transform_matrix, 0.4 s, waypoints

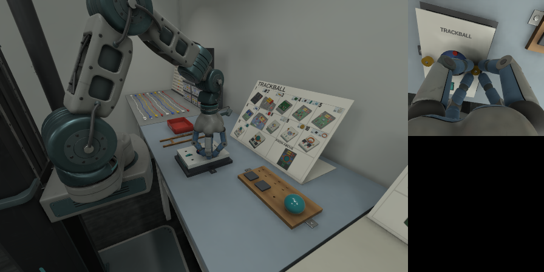R 384 -48 865, 0 1 -100, -52 -85 0, 20, tips 0 -19 158, 19 0 157, 0 20 158, -20 0 158. Base. Camera 122 -572 1224, 37 81 -45, 90 -43 -2
matrix: 0.854 -0.520 -0.003 0.384 -0.520 -0.854 0.006 -0.048 -0.006 -0.003 -1.000 0.865; gripper: 0.020; thumb: 0.000 -0.019 0.158; index: 0.019 0.000 0.157; middle: 0.000 0.020 0.158; ring: -0.020 0.000 0.158
base: 0.000 0.000 0.000

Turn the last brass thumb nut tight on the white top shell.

matrix: 0.939 0.344 -0.006 0.384 0.344 -0.939 0.001 -0.048 -0.005 -0.003 -1.000 0.865; gripper: 0.024; thumb: 0.000 -0.022 0.158; index: 0.021 0.000 0.157; middle: 0.000 0.022 0.158; ring: -0.022 0.000 0.158
